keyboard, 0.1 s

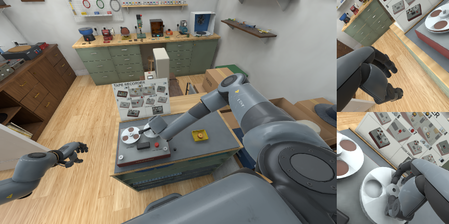R -99 639 412, 0 100 0, -29 0 96, 12, tips 17 27 107, 26 65 109, 6 45 63, -14 43 56. L -457 601 221, 0 100 -1, 14 0 -99, 35, tips 17 -21 124, 26 -73 125, 6 -72 124, -15 -72 121. Base. Head -19 49. Camera 751, 0 75 66, 100 0 0

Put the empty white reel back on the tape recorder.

R> f2 x12
